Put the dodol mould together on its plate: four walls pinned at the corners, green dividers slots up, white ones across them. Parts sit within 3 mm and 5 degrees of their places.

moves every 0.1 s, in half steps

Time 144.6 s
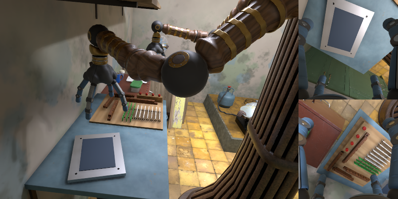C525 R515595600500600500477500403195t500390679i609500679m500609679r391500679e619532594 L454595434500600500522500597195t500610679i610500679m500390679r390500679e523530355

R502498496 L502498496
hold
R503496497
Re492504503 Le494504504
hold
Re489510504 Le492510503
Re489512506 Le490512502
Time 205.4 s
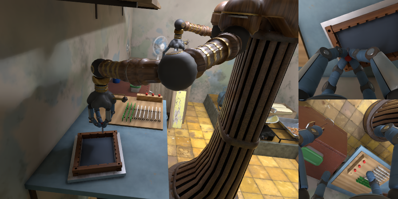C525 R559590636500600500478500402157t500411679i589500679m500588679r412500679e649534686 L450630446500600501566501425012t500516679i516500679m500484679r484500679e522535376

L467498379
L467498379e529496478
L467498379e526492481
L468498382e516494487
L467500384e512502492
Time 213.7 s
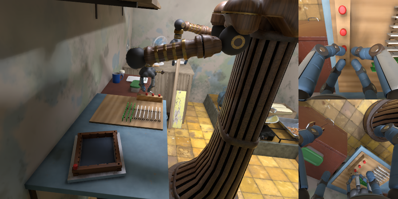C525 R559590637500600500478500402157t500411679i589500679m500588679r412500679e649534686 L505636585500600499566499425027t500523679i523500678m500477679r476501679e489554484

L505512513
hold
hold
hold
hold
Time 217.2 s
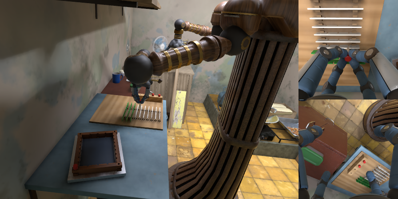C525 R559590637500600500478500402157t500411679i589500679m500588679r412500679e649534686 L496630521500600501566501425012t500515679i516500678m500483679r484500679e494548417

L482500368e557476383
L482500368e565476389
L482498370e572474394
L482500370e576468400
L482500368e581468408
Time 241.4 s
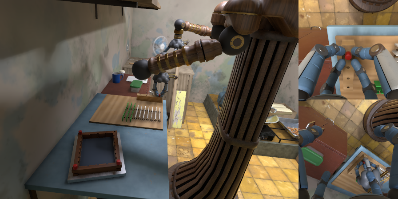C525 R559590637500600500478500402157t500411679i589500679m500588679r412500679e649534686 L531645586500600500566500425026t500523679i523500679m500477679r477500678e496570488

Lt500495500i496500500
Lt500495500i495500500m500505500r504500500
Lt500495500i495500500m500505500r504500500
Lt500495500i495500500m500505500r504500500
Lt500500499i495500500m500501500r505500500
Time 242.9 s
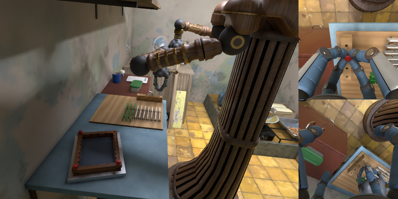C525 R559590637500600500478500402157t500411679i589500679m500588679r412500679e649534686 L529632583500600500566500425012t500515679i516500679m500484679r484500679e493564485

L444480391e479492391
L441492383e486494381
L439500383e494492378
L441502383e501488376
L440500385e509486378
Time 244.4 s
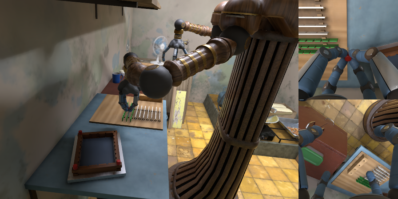C525 R559590637500600500478500402157t500411679i589500679m500588679r412500679e649534686 L479630490500600500566500425012t500515679i516500679m500484679r484500678e511550391

L442500386
L445504394i489499494r509499495e539478454
L452510408
L469520439
L487526470
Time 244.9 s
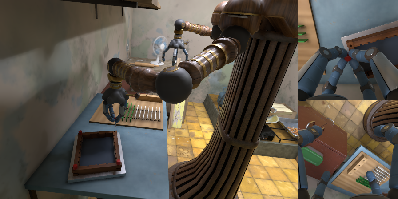C525 R559590636500600500478500402157t500411679i589500679m500588679r412500679e649534686 L465633464500600501566500425012t500515679i516500679m500484679r484500678e522547378

L496518489
hold
hold
hold
hold
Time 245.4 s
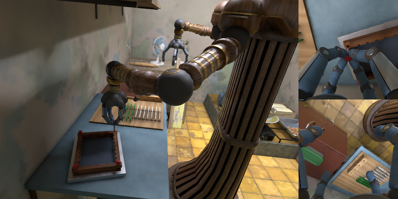C525 R559590636500600500478500402157t500411679i589500679m500588679r412500679e649534686 L464635463500600500566500425012t500515679i516500679m500484679r484500678e523548378

hold
L502498501
hold
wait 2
L503502499
L504506500t500490495m501515492r508499496
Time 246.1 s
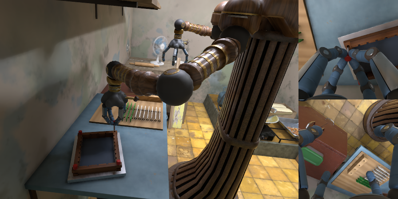C525 R559590636500600500478500402157t500411679i589500679m500588679r412500679e649534686 L464635463500600500566500425012t500515679i516500679m500484679r484500678e523548378

L504508500
L504508500
L503510499
L503510499
L503508499
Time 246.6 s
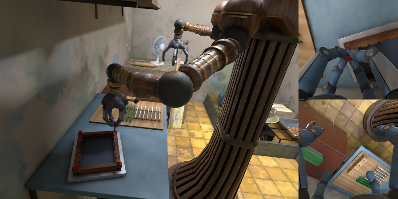C525 R559590636500600500478500402157t500411679i589500679m500588679r412500679e649534686 L465638464500600500566500425012t500515679i516500679m500484679r484499678e523550379

L503508499
L503508499
L503508499
L503508499
L503510499
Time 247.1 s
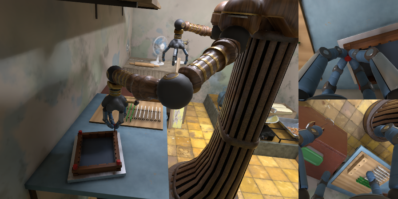C525 R559590636500600500478500402157t500411679i589500679m500588679r412500679e649534686 L465641463500600500566500425012t500515679i516500679m500484679r484499678e523551379

L503510499
L503510499t500489494i490500495m500516491
L500510500
L498510499
L500508500e494498504
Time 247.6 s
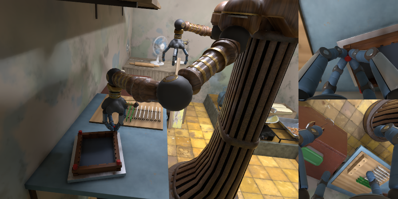C525 R559590636500600500478500402157t500411679i589500679m500588679r412500679e649534686 L464644464500600500566500425012t500515679i516500679m500484679r484499679e523553380

L501508498
L501508498
L501510498
L503508499
L503508499
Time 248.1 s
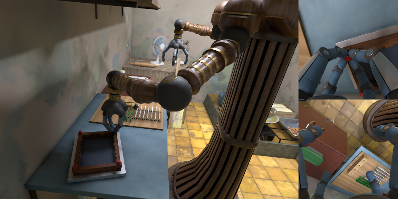C525 R559590636500600500478500402157t500411679i589500679m500588679r412500679e649534686 L464647463500600500566500425012t500515679i516500679m500484679r484499679e523554380

L503506499
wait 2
Lt500493496i494500497m500510495r505500498
Lt500499499i499500499m500502499r501500499
Lt500501500i501500500m500499500r499500500
Lt500501500i502500500m500498500r498500500
Lt500502500i502500500m500498500r498500500
Lt500503500i503500500m500498500r497500500
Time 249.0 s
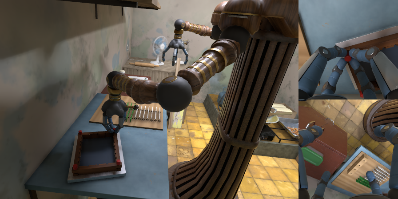C525 R559590636500600500478500402157t500411679i589500679m500588679r412500679e649534686 L464648463500600500566500425016t500516679i518500679m499481680r482500679e523554380

Lt500508500i506500500m500494499r494500500
Lt500509500i504500500m501495499r496500500
Lt500508500i503500500m501497500
Lt500505500
L501492498
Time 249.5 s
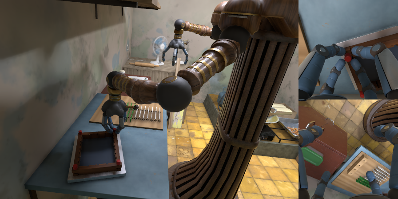C525 R559590636500600500478500402157t500411679i589500679m500588679r412500679e649534686 L464648463500600500566500425029t500525679i523500679m500476679r477500679e523554380

L500472500t500499500
L503458514500510500500t500496500i496500500m500505499r504500500
L506458546500530500500i495500500
L510470578500552500500t500496500i496500500r504500500e444474544
L511484601500566500500t500496500m500502500e432478562
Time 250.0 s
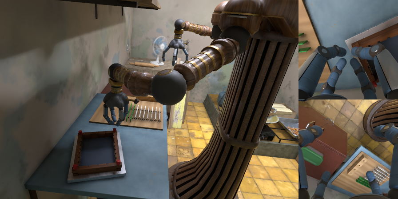C525 R559590636500600500478500402157t500411679i589500679m500588679r412500679e649534686 L465639473500600500548500412022t500523679i519500679m500481678r481500679e517549384

L512492609500570500500t500498500m500499500e429486574
L513498612500572500500t500498499i495500498m500505498r505500498e431488579
L514498610500572500500t500499500i499500500m500501500r501500500
L513498608502572501500i498500499m500502499r502500499
L513500608502572501500t500496498i495500497m500504497r505500497
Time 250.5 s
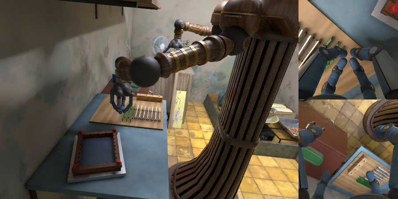C525 R559590637500600500478500402157t500411679i589500679m500588679r412500679e649534686 L468639504500600500481500402017t500519678i516500678m500483678r483500678e499546406

L513500608502572501500t500500501i502500501m500499501r498500501e449490598
L512506605502570501500t500499501e455492600
L512520594502562501500e467506592
L510532574502548501500e479514576
L506534542502528501500
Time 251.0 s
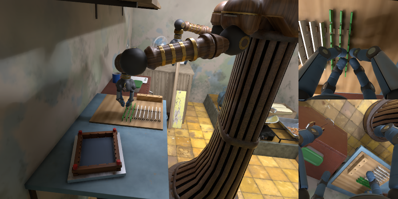C525 R559590637500600500478500402157t500411679i589500679m500588679r412500679e649534686 L471643531500600499429500430016t500518679i518500679m500482679r482500679e488545431

L503528514502512501500
L503514499502504501500
hold
hold
hold
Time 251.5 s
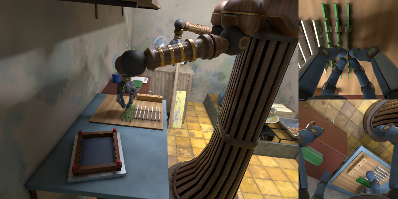C525 R559590636500600500478500402157t500411679i589500679m500588679r412500679e649534686 L472647533500600500424500434016t500518679i518500679m500482679r482500679e488547434

L501514498
L501530498
L501534498
L499530497t500497500i497500500m500503500r503500500
L499516497t500494500i495500500m500505500r505500500
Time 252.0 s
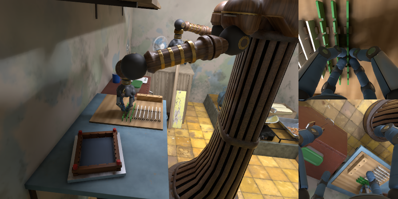C525 R559590637500600500478500402157t500411679i589500679m500588679r412500679e649534686 L471654533500600500425500434015t500517679i518500679m500482679r482500679e489552435

Li494500500m500505500r506500500
Lt500494500i494500500m500506500r506500500
Lt500498498i497500498m500503498r503500498
Lt500495496i493501495m500508495r506500495
Lt500492494i488501492m499512492r510500493
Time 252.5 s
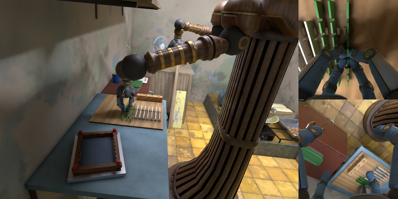C525 R559590637500600500478500402157t500411679i589500679m500588679r412500679e649534686 L471654533500600500425500434008t500513679i514499679m501486679r486500679e489552435

Lt500491495i487501492m499513492r512500493
L502496496i488501493m499512493r511499494
L502480496m499511494
L502460496
L498442484500498500500e494464484
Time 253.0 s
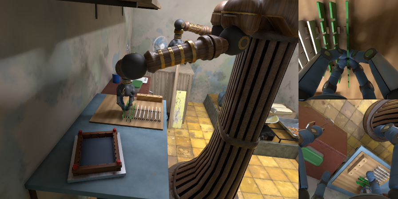C525 R559590637500600500478500402157t500411679i589500679m500588679r412500679e649534686 L471650533500600500425500434006t500512678i513499678m501487678r487500678e489550434

L493432466500496500500e497458471
L482444431500494500500e511464439
L472466397500492500500e523470416
L469486380501490498500i488503494m498511494e533480408
L467494379501490498500
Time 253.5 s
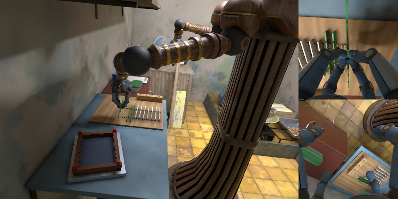C525 R559590637500600500478500402157t500411679i589500679m500588679r412500679e649534686 L465638512500600500429500430006t500512678i513499678m501487678r487500678e493541415

L466498381500490500500
L466500381498490499500e540486428
L468500382498492499500e543486429
L469498380499492502500r510498495e546488433
L469500380500490500500e546490439
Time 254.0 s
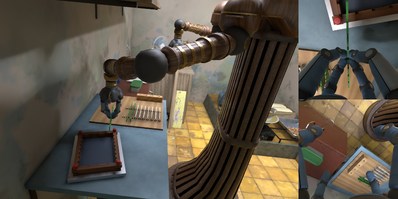C525 R559590637500600500478500402157t500411679i589500679m500588679r412500679e649534686 L456638480500600501435500424006t500512679i513499679m501487678r487500678e506538393

L467500379498490499500e542490448
L466500381497490501500e543492451
L468498382499490502500e540492456
L468498382500490500500e538492462
L467498384498490499500e536496467
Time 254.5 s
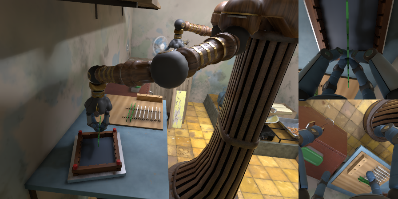C525 R559590636500600500478500402157t500411679i589500679m500588679r412500679e649534686 L446639447500600501443501418006t500512679i513499679m501487678r487500678e518535379

L471504394497492501500e527502477
L476512409499492502500e520508484
L484520441i488504493r510497495e512510492
L494524469
L499516491497498501500
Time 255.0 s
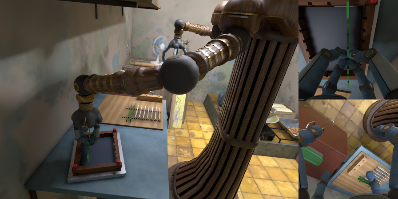C525 R559590636500600500478500402157t500411679i589500679m500588679r412500679e649534686 L440643427500600501447501415006t500512679i513499679m501487678r487500678e524537375

hold
hold
hold
L503498499
L503502499498502499500
